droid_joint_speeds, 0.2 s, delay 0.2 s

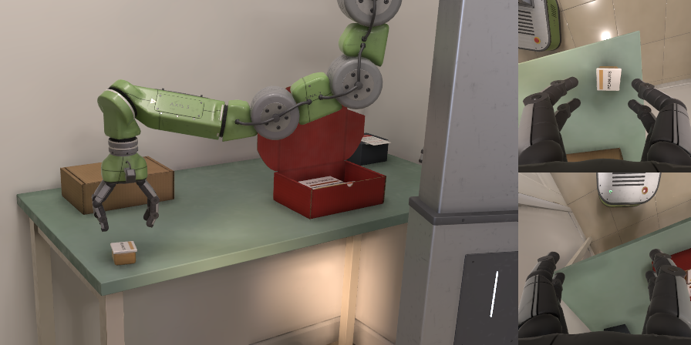R joints -3 -47 81 74 129 136 42, 382 -179 142, 0 0 -100, 0 100 0, 126, tips 18 -74 147, 18 74 147, -18 74 147, -18 -74 147. L joints 80 6 48 45 44 -124 -121, 163 670 94, 1 -1 -100, -12 99 -2, 77, tips 18 47 147, 18 -47 147, -18 -46 147, -18 47 147. Torso joints 786. Base. Camera -1239 690 634, 93 -20 -30, -20 -98 3

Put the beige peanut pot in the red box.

[0.00, 0.00, 0.00, 0.00, 0.00, 0.00, 0.00, 0.00, 0.000, 0.000, 0.000, 0.000, 0.000, 0.000, 0.000, 0.000, 0.000, 0.000, 0.000, 0.000, 0.01, 0.04, -0.06, -0.03, -0.04, 0.07, -0.03, 0.39, 0.000, 0.000, 0.000, 0.000, 0.000, 0.000, 0.000, 0.000, 0.000, 0.000, 0.000, 0.000, 0.000, 0.000, 0.000, 0.00]
